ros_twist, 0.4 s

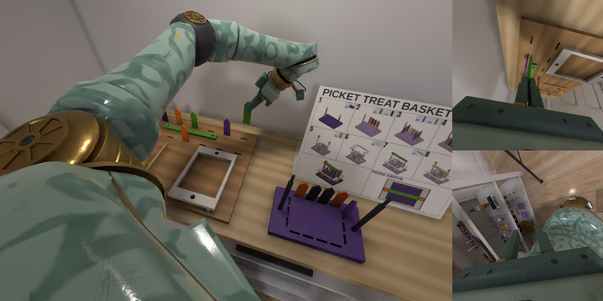R 147 -298 538, 54 37 -76, -69 -32 -65, 34. L 509 464 995, -32 48 -82, -83 -55 0, 4. Base. Head 54 47. Camera 114 65 1370, 41 55 -73, 81 -59 0

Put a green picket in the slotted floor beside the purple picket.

right_twist: {linear: {x: 0.000, y: 0.000, z: 0.000}, angular: {x: 0.00, y: 0.00, z: 0.00}}
right_gripper: {position: 0.034}
left_twist: {linear: {x: -0.034, y: -0.167, z: 0.142}, angular: {x: 0.00, y: -0.01, z: -0.54}}
left_gripper: {position: 0.000}
cmd_vel: {linear: {x: 0.000, y: 0.000}, angular: {z: 0.000}}
head: {pan: 0.00, tilt: 0.00}
